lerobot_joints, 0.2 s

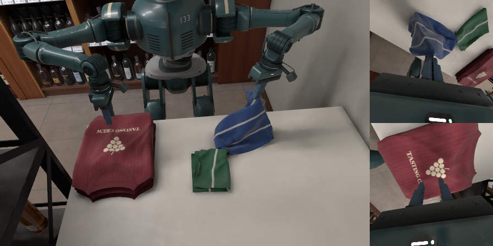R joints 103 62 -97 126 -89 87 -26, 385 -235 980, 13 -1 -99, 99 0 13, 36. L joints 92 83 -80 125 -76 88 72, 348 298 1003, 5 -23 -97, 47 -86 22, 2. Torso joints 375. Base. Camera 1085 50 1678, -68 -2 -73, 4 100 -6
{"right_j1.pos": 102.9, "right_j2.pos": 62.0, "right_j3.pos": -97.0, "right_j4.pos": 126.3, "right_j5.pos": -89.3, "right_j6.pos": 87.4, "right_j7.pos": -26.1, "right_grip.pos": 33, "left_j1.pos": 91.5, "left_j2.pos": 82.8, "left_j3.pos": -80.1, "left_j4.pos": 125.4, "left_j5.pos": -75.5, "left_j6.pos": 88.0, "left_j7.pos": 71.8, "left_grip.pos": 2, "t1.pos": 374.8, "forward.pos": 0.0, "left.pos": 0.0, "turn_left.pos": 0.0}

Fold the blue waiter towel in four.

{"right_j1.pos": 102.9, "right_j2.pos": 62.0, "right_j3.pos": -97.0, "right_j4.pos": 126.3, "right_j5.pos": -89.3, "right_j6.pos": 87.4, "right_j7.pos": -26.1, "right_grip.pos": 33, "left_j1.pos": 92.9, "left_j2.pos": 80.9, "left_j3.pos": -78.0, "left_j4.pos": 125.2, "left_j5.pos": -72.1, "left_j6.pos": 86.6, "left_j7.pos": 81.3, "left_grip.pos": 0, "t1.pos": 374.8, "forward.pos": 0.0, "left.pos": 0.1, "turn_left.pos": 0.0}
